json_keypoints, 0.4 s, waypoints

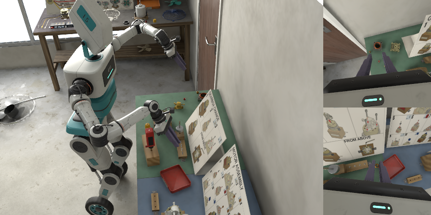R 569 -272 172, 50 -7 -86, -12 -99 1, 15. L 526 317 278, 52 9 -85, 16 -99 0, 40. Base. Camera 777 -1526 1456, -17 76 -63, 98 18 -4
{"right": {"points": [509.4, -264.2, 276.0, 571.3, -254.9, 172.1, 567.2, -289.7, 172.5]}, "left": {"points": [463.2, 306.2, 379.8, 530.7, 286.7, 277.9, 521.2, 346.3, 278.1]}, "base": [0.0, 0.0, 0.000]}

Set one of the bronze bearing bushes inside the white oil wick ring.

{"right": {"points": [453.4, -140.9, 307.8, 511.0, -120.3, 203.5, 514.1, -150.0, 203.6]}, "left": {"points": [463.0, 306.3, 379.9, 530.5, 286.7, 278.1, 521.1, 346.3, 278.2]}, "base": [0.0, 0.1, 0.000]}
